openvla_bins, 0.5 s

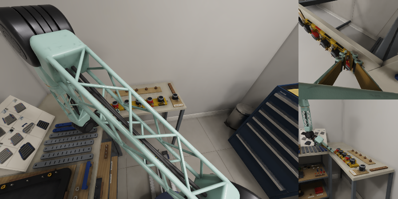R -272 104 973, 28 -9 96, -81 52 28, 9. Base. Camera 780, 0 -74 -68

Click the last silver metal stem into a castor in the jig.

125 119 138 128 128 128 0 128 128 128
